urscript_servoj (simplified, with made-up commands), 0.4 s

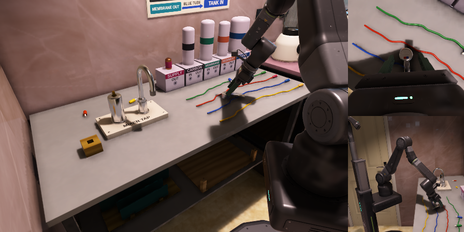R joints 70 49 84 44 43 -99, 299 -486 43, 52 -3 -86, -6 -100 0, 67. Torso joints 473. Camera 304 457 485, 23 -81 -54, -97 -26 -3
servoj([1.2214, 0.8612, 1.4621, 0.7746, 0.7438, -1.7214])
rq_move(100)
set_torso([0.473])

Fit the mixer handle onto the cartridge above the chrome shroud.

servoj([1.2009, 0.9083, 1.4466, 0.8027, 0.7108, -1.7399])
